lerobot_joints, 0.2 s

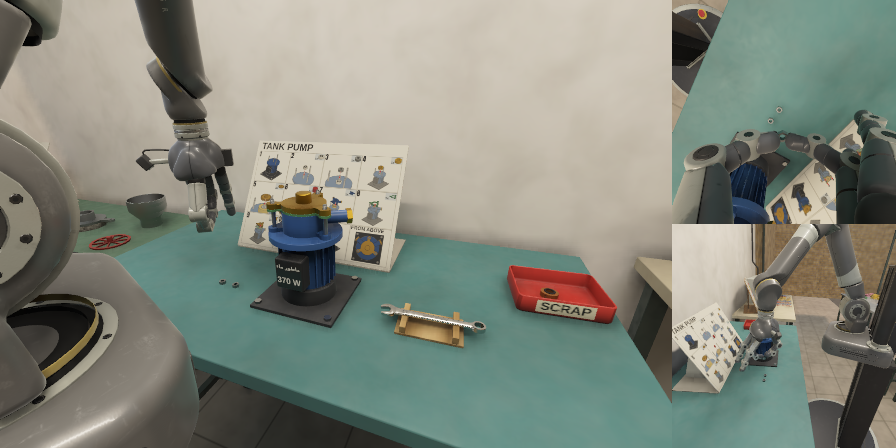R joints -15 21 38 121 -34 50 -1, 363 338 134, 3 1 -100, 58 81 3, 5, tips 0 -17 158, 30 99 175, 0 12 160, -30 98 175. Torso joints 732. Camera 104 -285 371, 66 66 -36, 70 -71 -2
{"j1.pos": -15.0, "j2.pos": 21.2, "j3.pos": 38.2, "j4.pos": 120.6, "j5.pos": -33.6, "j6.pos": 49.7, "j7.pos": -1.3, "grip.pos": 3, "thumb_x.pos": 0.0, "thumb_y.pos": -16.9, "thumb_z.pos": 158.4, "index_x.pos": 30.3, "index_y.pos": 99.3, "index_z.pos": 174.5, "middle_x.pos": 0.0, "middle_y.pos": 11.7, "middle_z.pos": 160.5, "ring_x.pos": -30.3, "ring_y.pos": 97.9, "ring_z.pos": 175.3, "t1.pos": 731.9}

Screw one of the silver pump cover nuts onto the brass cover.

{"j1.pos": -6.8, "j2.pos": 17.7, "j3.pos": 43.7, "j4.pos": 120.1, "j5.pos": -31.4, "j6.pos": 54.9, "j7.pos": -25.0, "grip.pos": 0, "thumb_x.pos": 0.0, "thumb_y.pos": -9.9, "thumb_z.pos": 154.3, "index_x.pos": 30.3, "index_y.pos": 96.3, "index_z.pos": 175.5, "middle_x.pos": 0.0, "middle_y.pos": 0.8, "middle_z.pos": 154.5, "ring_x.pos": -30.3, "ring_y.pos": 95.0, "ring_z.pos": 176.5, "t1.pos": 731.9}
